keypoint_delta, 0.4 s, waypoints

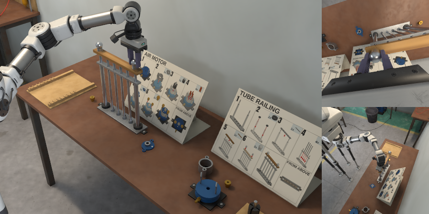R -112 771 1396, 0 100 0, -71 0 70, 31. Base. Camera 1117, 0 58 81, 100 0 0

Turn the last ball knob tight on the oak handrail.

R500500501490500477510500527
